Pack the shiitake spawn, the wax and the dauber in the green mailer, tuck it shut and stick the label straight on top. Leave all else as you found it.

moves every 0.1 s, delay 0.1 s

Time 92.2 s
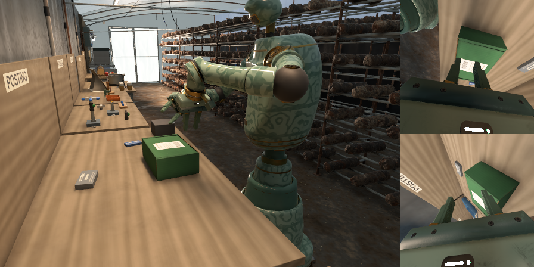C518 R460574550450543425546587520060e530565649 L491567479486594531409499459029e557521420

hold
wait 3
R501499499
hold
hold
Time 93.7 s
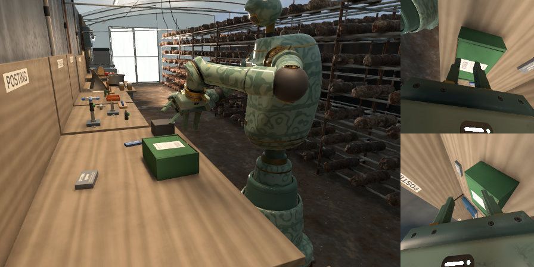C518 R460574550450543425546587520060e530565649 L491567479486594531409500459029e557521420

done
